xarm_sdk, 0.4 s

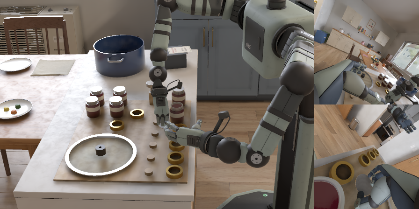R 452 -64 839, 0 -1 -100, 21 98 -1, 28, tips 13 11 91, 13 68 91, 5 37 58, -9 35 51. L 483 267 1052, -17 -98 -14, -99 17 -1, 81, tips 13 10 103, 18 -89 104, 3 -89 105, -11 -90 102. Base. Camera 847 1395 1792, -21 -84 -49, -96 27 -5
right.set_servo_cartesian([451.7, -64.1, 839.1, -179.7, 0.1, 167.8])
right.set_gripper_position(297)
right.move_thumb(13.0, 11.4, 90.9)
right.move_index(12.9, 67.9, 91.0)
right.move_middle(4.9, 36.6, 57.8)
right.move_ring(-8.5, 34.7, 51.4)
left.set_servo_cartesian([483.1, 266.6, 1051.9, -177.9, -81.9, -101.7])
left.set_gripper_position(850)
left.move_thumb(12.6, 10.3, 103.3)
left.move_index(17.7, -89.0, 104.3)
left.move_middle(3.4, -89.5, 105.3)
left.move_ring(-10.6, -90.1, 102.1)
base.move(0.0, 0.0, 0.0)

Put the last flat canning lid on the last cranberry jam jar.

right.set_servo_cartesian([420.1, -95.4, 902.7, -179.7, 0.0, 167.9])
right.set_gripper_position(139)
right.move_thumb(13.0, 14.4, 90.5)
right.move_index(12.9, 65.5, 90.6)
right.move_middle(4.9, 36.6, 57.7)
right.move_ring(-8.5, 34.2, 51.6)
left.set_servo_cartesian([482.8, 266.6, 1052.0, -177.6, -81.9, -102.0])
